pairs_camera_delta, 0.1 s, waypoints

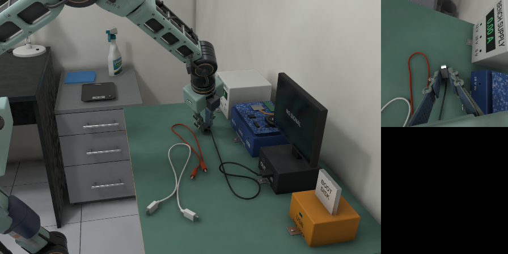R 42 -12 1201, 5 53 84, 77 -56 31, 22. Base. Camera 587, 1 -88 -47

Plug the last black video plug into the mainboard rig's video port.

position x=+7 y=+3 z=+7 rotation rx=-5.4 ry=-3.4 rz=+6.3 grip=-1 | base forward=+0 left=+0 turn_left=+0.0
